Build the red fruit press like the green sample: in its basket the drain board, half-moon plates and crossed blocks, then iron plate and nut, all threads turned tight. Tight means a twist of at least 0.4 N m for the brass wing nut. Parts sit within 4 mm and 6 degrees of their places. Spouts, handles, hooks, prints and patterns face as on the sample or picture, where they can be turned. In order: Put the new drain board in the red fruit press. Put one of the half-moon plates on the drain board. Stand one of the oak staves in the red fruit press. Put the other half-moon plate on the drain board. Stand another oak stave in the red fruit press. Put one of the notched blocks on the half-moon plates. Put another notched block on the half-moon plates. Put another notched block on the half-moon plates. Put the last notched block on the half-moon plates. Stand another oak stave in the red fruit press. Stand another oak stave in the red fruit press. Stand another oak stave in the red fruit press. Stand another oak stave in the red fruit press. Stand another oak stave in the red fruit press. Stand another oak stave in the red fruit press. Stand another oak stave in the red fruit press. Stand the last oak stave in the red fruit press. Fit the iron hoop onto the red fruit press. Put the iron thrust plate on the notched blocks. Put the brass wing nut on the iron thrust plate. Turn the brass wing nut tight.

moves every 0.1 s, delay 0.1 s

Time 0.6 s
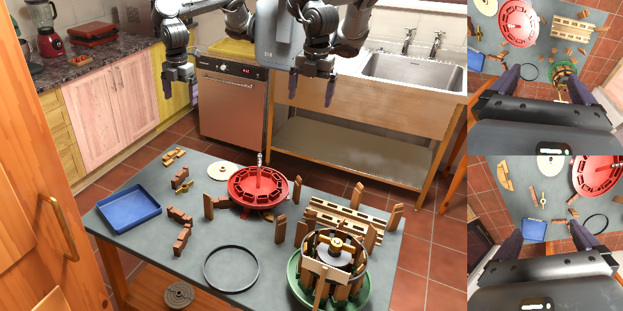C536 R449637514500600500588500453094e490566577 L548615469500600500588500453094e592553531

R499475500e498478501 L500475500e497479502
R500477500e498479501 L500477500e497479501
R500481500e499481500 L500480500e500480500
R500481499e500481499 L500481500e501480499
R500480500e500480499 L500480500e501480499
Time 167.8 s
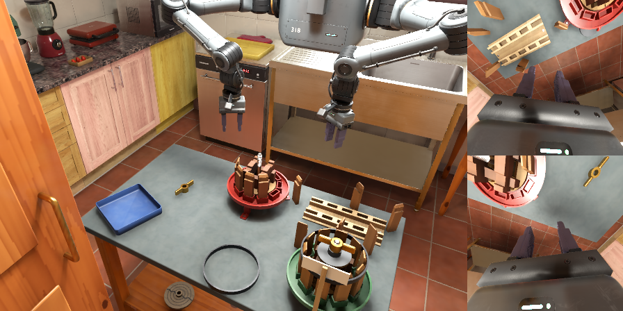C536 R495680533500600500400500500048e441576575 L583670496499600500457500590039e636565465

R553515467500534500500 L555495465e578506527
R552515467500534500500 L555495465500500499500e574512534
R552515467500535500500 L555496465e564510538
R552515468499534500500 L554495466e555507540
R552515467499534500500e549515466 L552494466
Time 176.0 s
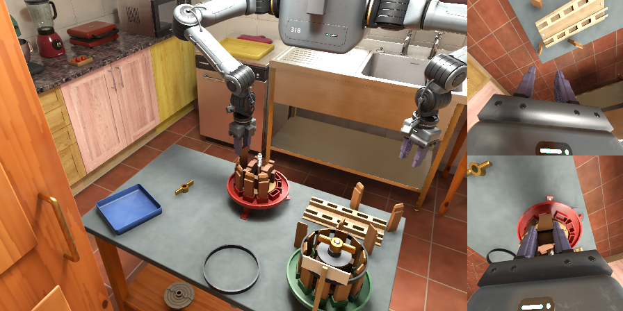C536 R502693517500600500572500569032e453584555 L632665465500600500457500590039e693572495

R500505500
R500505500
R500505500
R500505500
R500505500
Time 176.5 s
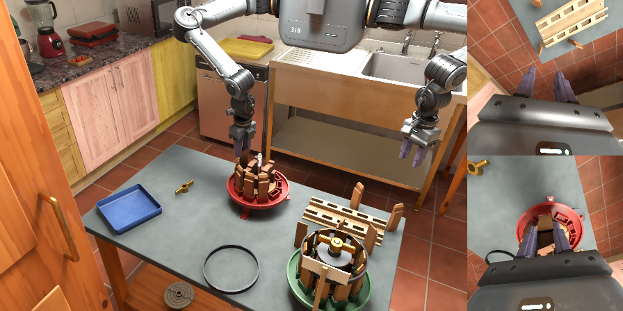C536 R502695517500600500572500569032e454586555 L632665465500600500457500590039e693572495

R500506500
R500506500
R500505500
R500504500
R500505500
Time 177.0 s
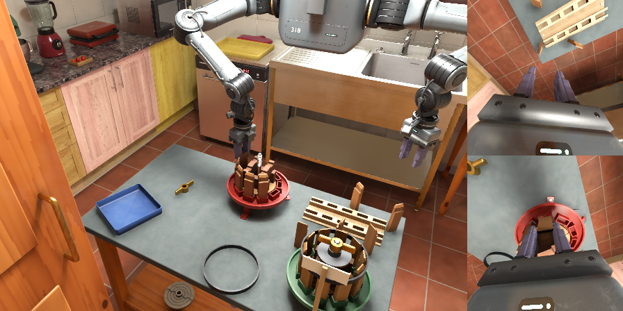C536 R502699517500600500572500569032e454588555 L632665465500600500457500590039e693572495

R500504500
hold
hold
R500500500
hold
hold
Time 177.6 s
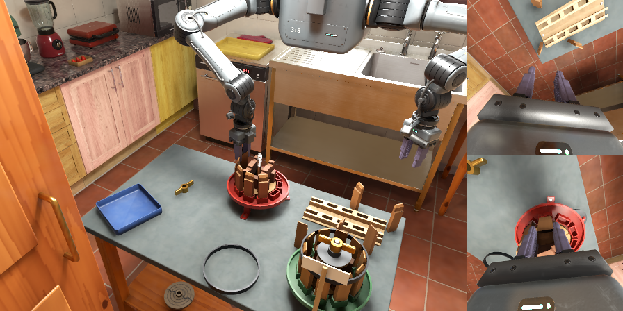C536 R502699517500600500572500569032e454588555 L632665465500600500457500590039e693572495

hold
R500500500500500500510
R500500500500500500507
hold
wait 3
R500497500 L500501500500498500500
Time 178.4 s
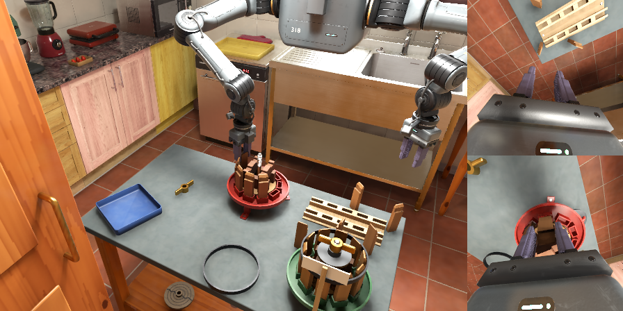C536 R502699517500600500572500569039e454588555 L632665465500600500457500590039e693572495

R500490500 L500504499500495500500
R497478502 L501511497500487500500
R491465507 L502520495500474500500
R482461515 L502528495500464500508
R469469526e475474535 L503532494500459500500
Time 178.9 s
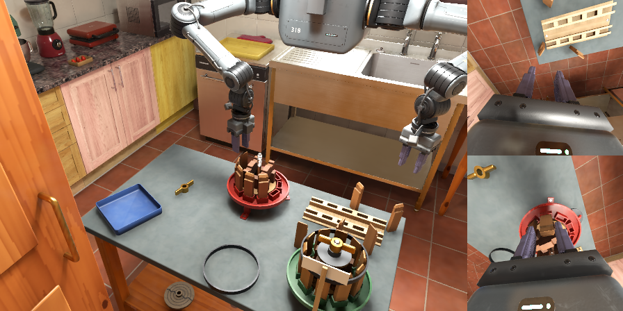C536 R500687519500600500572500569039e451583558 L632672463500600500432500574039e692573494

R459479535 L503534494500457500500
R454483539 L503534494500457500500e491511492
R453484540 L503533494500458500500
R453484540 L503531494499459500500
R453484539e489491566 L502529494499465500500
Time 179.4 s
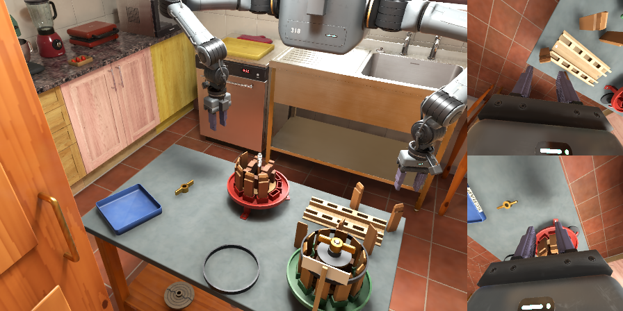C536 R476676539500600500572500569039e437573586 L634690460500600501400500503047e687577489

R453484539e495492566 L501530496500477500500
R453484539500500501500 L501525498500488500500e492511494
R455485538 L501513500
R463488533
R475492520500500500500
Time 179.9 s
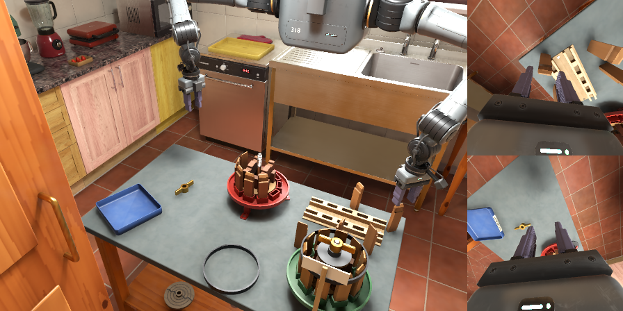C536 R451667560500600500572500569039e436571623 L635702459500600500404500472047e682582485

R487496510
R495498503 L500500500
hold
hold
R500500500
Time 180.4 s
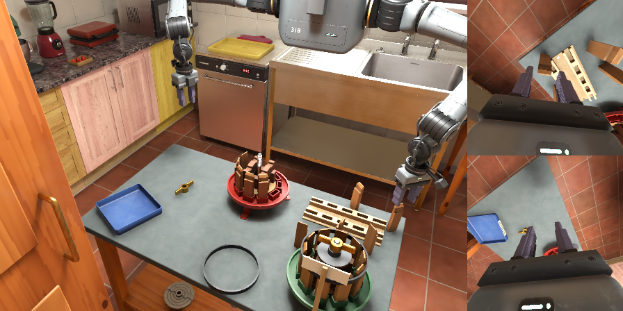C536 R446665564500600500572500569039e438572632 L635702458500600500404500472047e683582485

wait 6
L500502500
L500506500
L500513500
L499518500
L499521500
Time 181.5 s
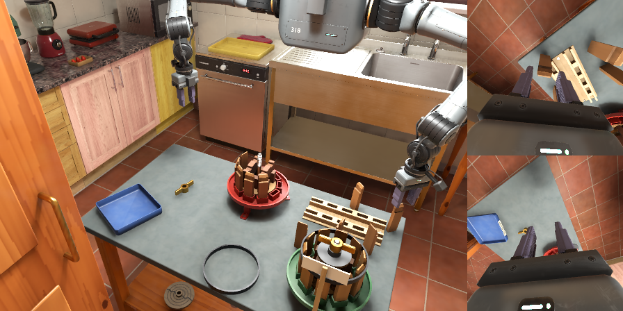C536 R446665564500600500572500569039e438572632 L635705458500600500404500472047e681583484

L500520500
L500515500
L500508500
hold
hold
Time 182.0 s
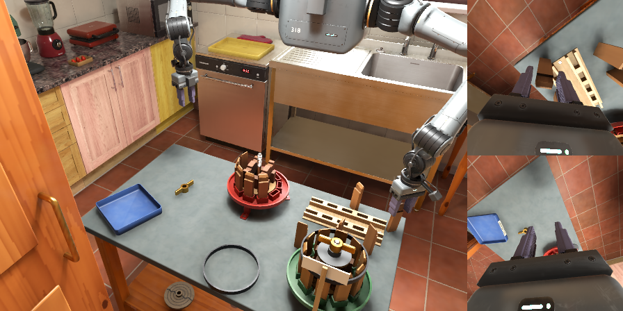C536 R446665564500600500572500569039e438572632 L634714459500600500404500472047e677587481

L499500500500500500460
L499500500500500500460
L500500500500500500460
hold
L500500500500500500462
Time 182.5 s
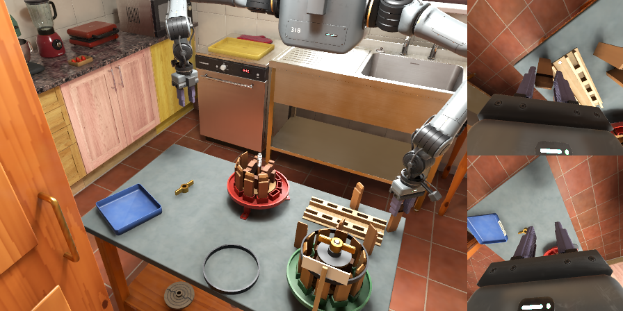C536 R446665564500600500572500569039e438572632 L634714459500600500404500472033e677587481

hold
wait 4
L500494500
L500486500
L500472499
L499460500
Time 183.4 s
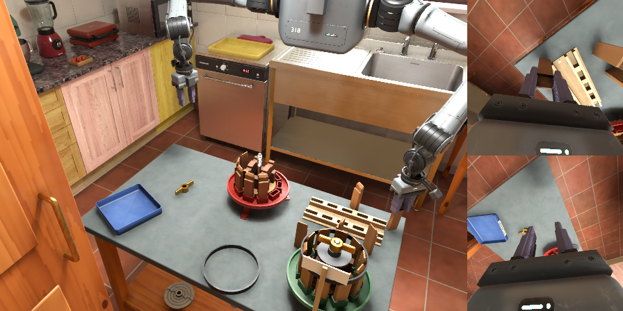C536 R446665564500600500572500569039e438572632 L634711459500600500404500473032e679586482

L493460504500496500500
L484468509500491500500
L469481517500484499500e491495491
R500500500 L456491523501478499500e477500480
L448495526501474500500e468505476
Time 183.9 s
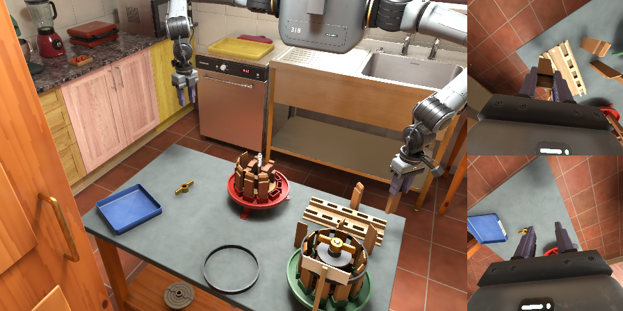C536 R447665564500600500572500569039e438572632 L627693463500600500409500459032e683580485

L447496528500472500500e464508476
L447496529500472500500e459508476
L447496528501473500500
L447496528501473500500
L447496528500472500500
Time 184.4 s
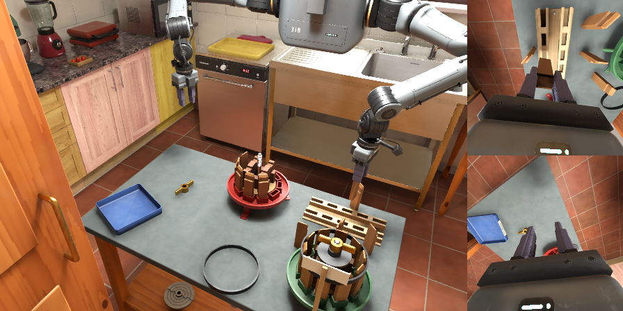C536 R446665564500600500572500569039e438572632 L598691478500600500439500420032e661584472

L446495528500472501500
L446495528500472501500e441510491
L447496527500472500500e439507494
L447496528500472500500e436501498
L447495528500472500500e434496503
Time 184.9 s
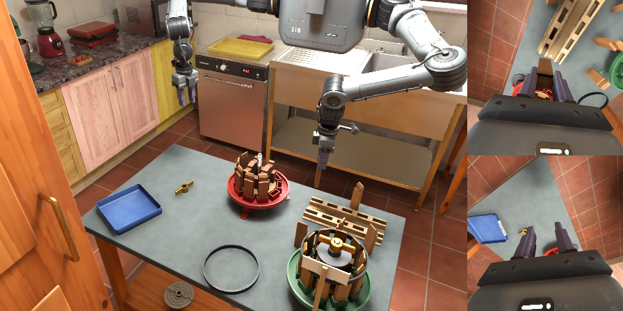C536 R446665564500600500572500569039e438572632 L569688493500600500487500401032e630591466

L448495527500472500500e435493508
L451497526501474500500e443496512
L456500524500477500500e449496515
L469507516500483501500e464502514
L483514509500491501500e482507509
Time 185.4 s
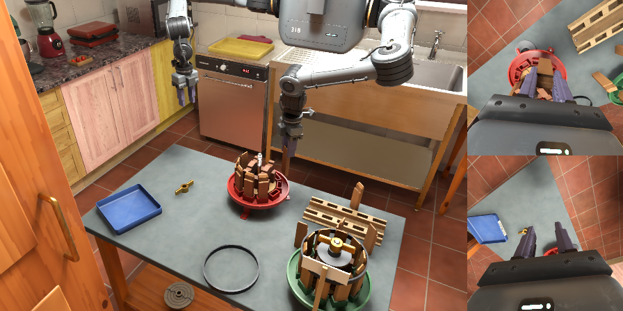C536 R446665564500600500572500569039e438572632 L542687508500600500536500407032e597588471

L494511503500496501500
hold
hold
hold
hold
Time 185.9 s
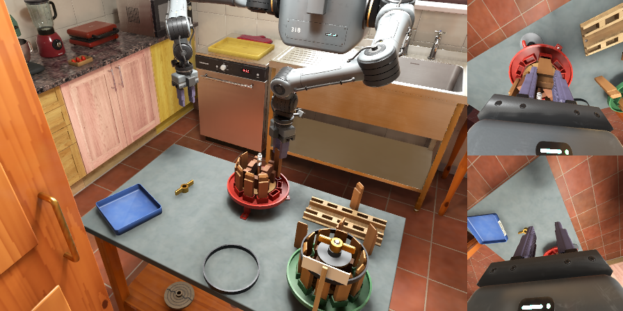C536 R446665564500600500572500569039e438572632 L537691510499600500544500410032e592590473

hold
L501502500
L502504500
L501505500
L500505500
L500505500
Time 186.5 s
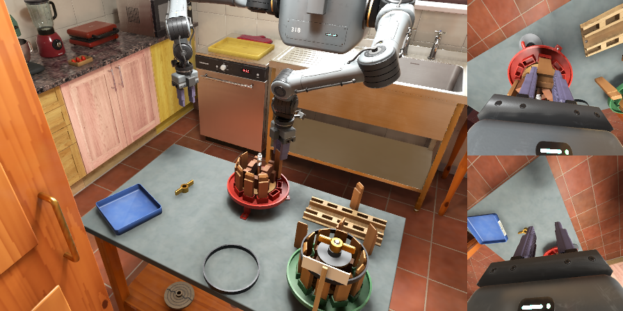C536 R446665564500600500572500569039e438572632 L537692510499600500544500410032e593591473

L500505500
L500505500
L500505500500500499500
L500505500
L500506500
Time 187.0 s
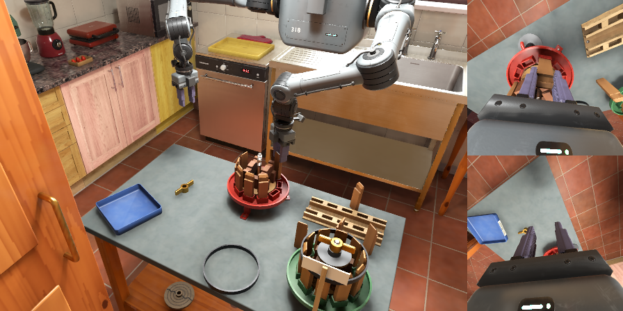C536 R446665564500600500572500569039e438572632 L537695510500600500544500410032e592593474

L501506500
L501505500
L501505500
L500505500
L500505500
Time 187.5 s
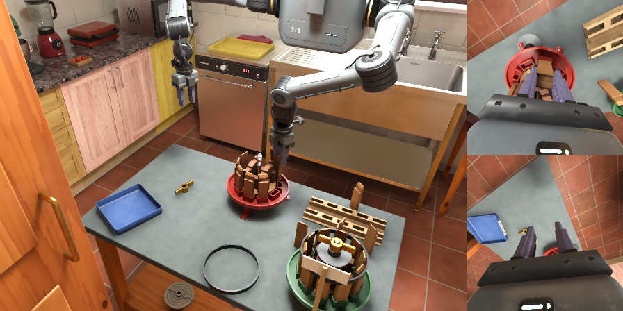C536 R446665564500600500572500569039e438572632 L537698510499600500544500410032e592595474

L500505500
hold
L501503500
hold
hold
L500500500
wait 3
L500500500500500500510
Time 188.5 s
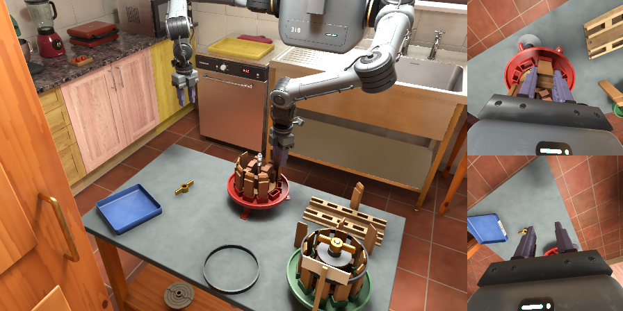C536 R446665564500600500572500569039e438572632 L537699510500600500544500410032e592596475

L500500500500500500507
hold
hold
L500498500
L500495500
L501485500
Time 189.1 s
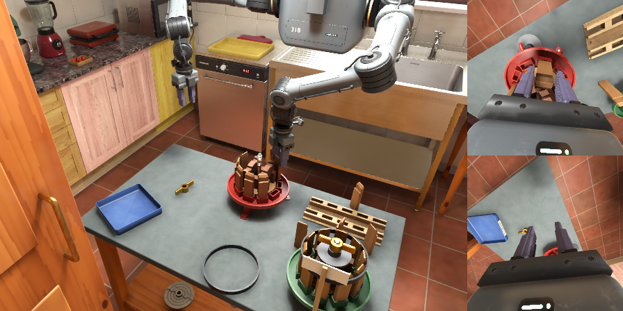C536 R446665564500600500572500569039e438572632 L537699510500600500544500410042e592596475

L501468500
L501460496
L502466488500498500500
L504481476500494500508e515484491
L507497460500489500500e520490491
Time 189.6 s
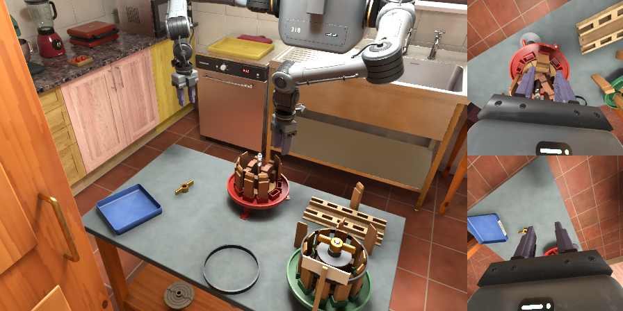C536 R446665564500600500572500569039e438572632 L538684508499600500545500411039e595587471

L510509448500486499500
L511514444501486499500
L511515443500486500500
L511515442500485500500
L511514442500485500500
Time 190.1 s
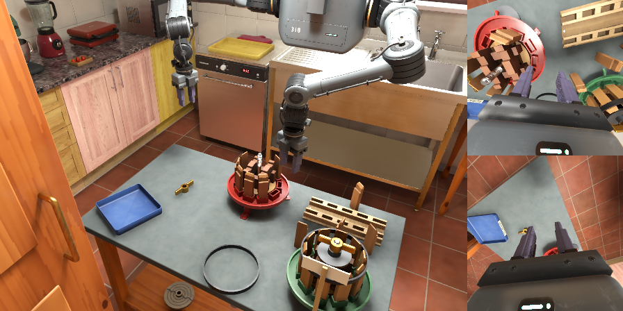C536 R446665564500600500572500569039e438572632 L543687481500600500565500424047e607586467

R500500500 L511514442500485500500e506502499
L511514443499486500500
L510513446499487500500
L509515456500488500500
L505520471500492500500
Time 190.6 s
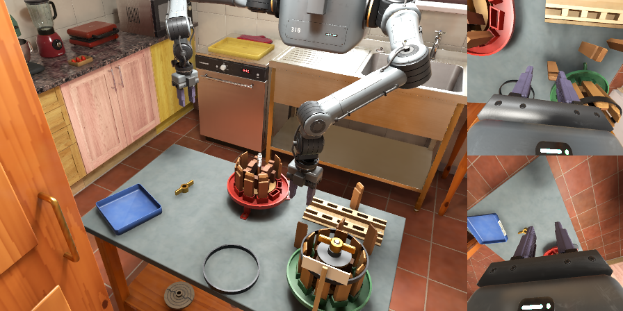C536 R446665564500600500572500569039e438572632 L549695450501600501583500445047e610589467

L503520485499496500500
L500511496
L500503499
hold
hold
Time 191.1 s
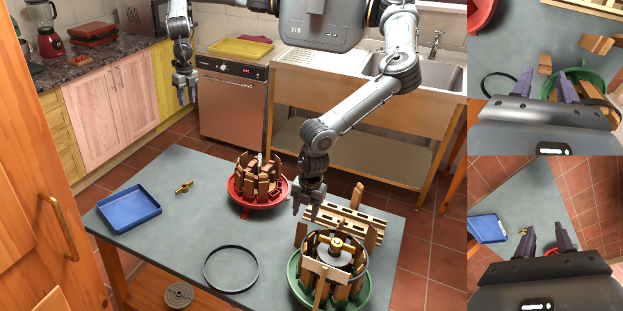C536 R446665564500600500572500569039e438572632 L550702441500600500588500452047e606594469

hold
L500502500
L500505500
L500512500
L501518500
L501522501
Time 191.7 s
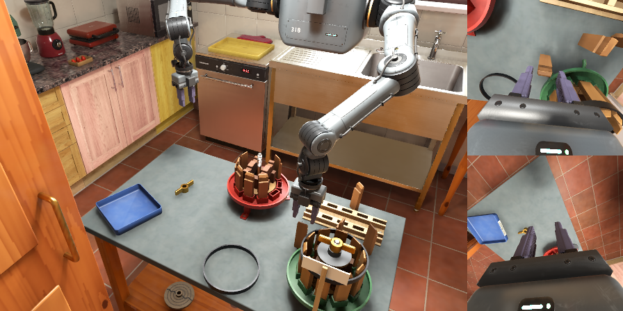C536 R446665564500600500572500569039e438572632 L550705441500600500587500452047e605596470

L501521500
L500514500
L499507500
L500503500500501500500
hold
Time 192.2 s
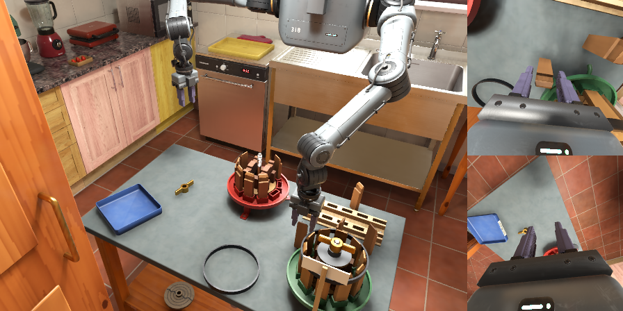C536 R446665564500600500572500569039e438572632 L550713441500600500588500452047e602602473

hold
L500500500500500500460
L500500500500500500460
L500500500500500500460
L500500500500500500460
L500500500500500500490
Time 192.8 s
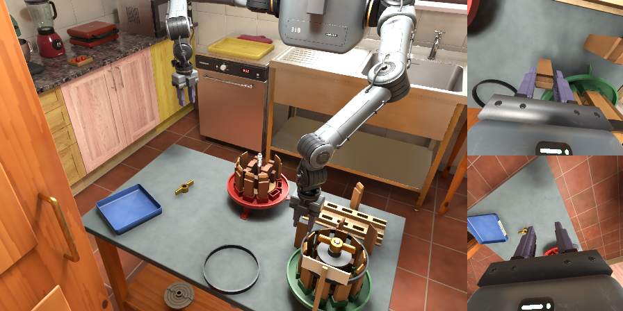C536 R446665564500600500572500569039e438572632 L550714441500600500587500451033e602602473

L500500500500500500490
L500500500500500500490
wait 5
L500490500
L500479501e509484492
L499467505500504500500e515475489
L496460515500510500500e517472488
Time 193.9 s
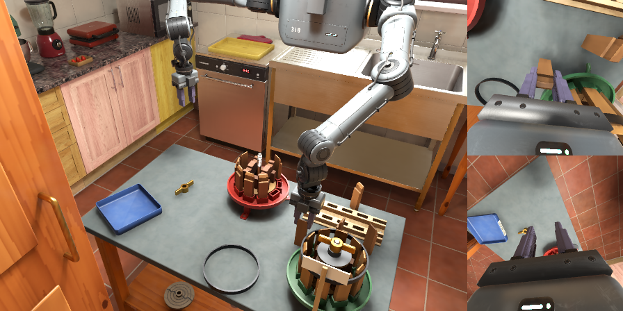C536 R446665564500600500572500569039e438572632 L550709442500600500587500451032e604599471

L493466532500520500500e512475490
L490478547501530500500
L489486556501536500500
L488486558500537500500
L487486559500538499500e484486502
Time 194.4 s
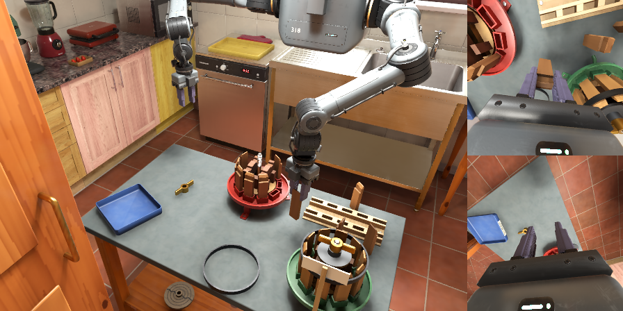C536 R446665564500600500572500569039e438572632 L546694461500600500558500419032e609587467

L487487559500538499500e478486504
L488488556501536500500e478488505
L490492551501532500500
L492501535500522500500
L496511519500512499500
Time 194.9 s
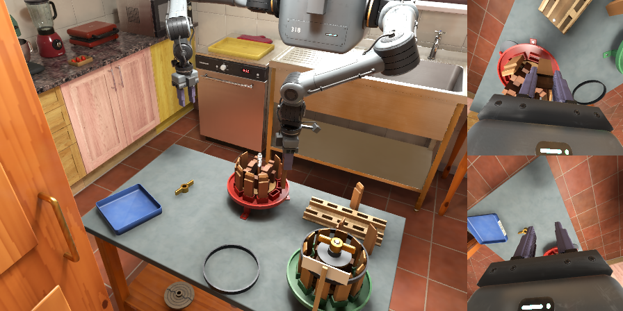C536 R446665564500600500572500569039e438572632 L540687492500600500493500400032e599581469

L499510508500505500500
hold
L500500499500500500500
hold
hold
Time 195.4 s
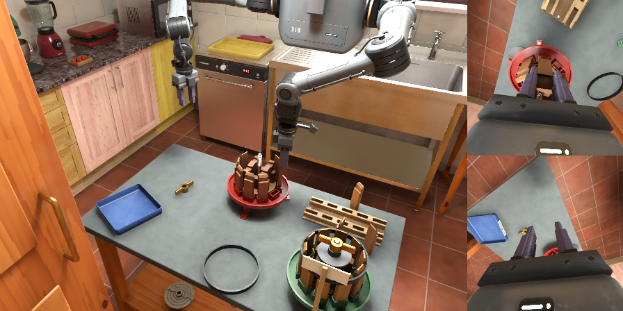C536 R446665564500600500572500569039e438572632 L539691497501600499482499402032e595583471

hold
L500502500
L500504500
L500505500
L500505500
L500505500
